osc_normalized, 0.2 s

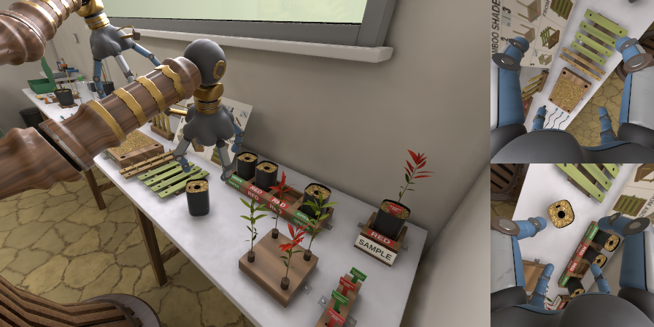R 525 -186 226, 22 26 -94, 95 -28 14, 132, tips 0 -76 179, 75 0 178, 0 76 179, -75 0 179. L 519 203 367, 32 -3 -95, -31 -95 -8, 195, tips 0 110 179, 110 0 179, 0 -110 179, -110 0 179. Base. Camera 157 -636 561, 64 56 -53, 67 -74 2

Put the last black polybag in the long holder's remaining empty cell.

[-0.153, 0.109, -0.091, -0.107, -0.015, 0.194, -0.36, 0.000, 0.000, 0.000, 0.000, 0.000, 0.000, 0.000, 0.000, 0.000, 0.000, 0.000, 0.000, 0.000, 0.000, 0.000, 0.000, 0.000, 0.000, -1.00, 0.000, 0.000, 0.000, 0.000, 0.000, 0.000, 0.000, 0.000, 0.000, 0.000, 0.000, 0.000, 0.000, 0.000, 0.000]
